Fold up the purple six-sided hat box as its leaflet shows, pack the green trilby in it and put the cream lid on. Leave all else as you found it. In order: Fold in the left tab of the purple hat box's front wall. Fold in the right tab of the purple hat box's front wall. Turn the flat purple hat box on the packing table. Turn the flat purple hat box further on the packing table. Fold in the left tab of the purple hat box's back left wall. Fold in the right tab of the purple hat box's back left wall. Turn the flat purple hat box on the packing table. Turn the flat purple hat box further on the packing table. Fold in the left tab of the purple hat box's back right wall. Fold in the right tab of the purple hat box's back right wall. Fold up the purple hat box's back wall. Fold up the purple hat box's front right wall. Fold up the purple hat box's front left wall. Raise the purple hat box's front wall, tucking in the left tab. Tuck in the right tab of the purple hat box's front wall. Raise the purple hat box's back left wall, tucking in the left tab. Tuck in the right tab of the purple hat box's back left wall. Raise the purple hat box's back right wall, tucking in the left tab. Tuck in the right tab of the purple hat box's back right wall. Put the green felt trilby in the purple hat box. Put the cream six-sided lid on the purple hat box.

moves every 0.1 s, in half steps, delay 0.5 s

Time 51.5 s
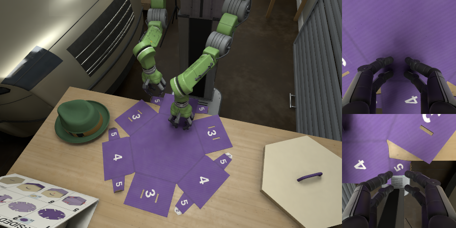C556 R464700423508600498404509527025t518480647i518520647m482520647r482479647e469648500 L495709379497600491404500527024t518520646i518480647m482480646r482519646e540651448

R498502486497530503500 L508448498
R498500484495536504500 L522452469497500505500m500502499r500499499
R498500484494536502500 L542482442496500509500m500506498r500495498
R498502484495536504500 L550500427496500509500m500506498r500494498
R497500482495536504500 L551504423496500509500
R498502484495536504500 L550502421496500509500
R496502485495536504500 L551502423496498509500
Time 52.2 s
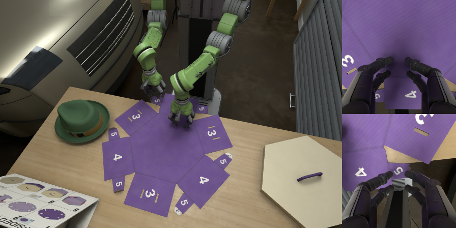C556 R464701420507600496409508541024t518480647i518520647m482520647r482479647e469649499 L496702378497599490404500527024t518520646i518480647m482473649r482527649e540650448

R495500483495536504500 L551502425495498510500
R496502485494536502500 L549502426495500510500
R498502484494538502500 L549500424495500510500
R498502484495538504500 L547500431496500509500
R497502482495536504500 L532500458496500507500
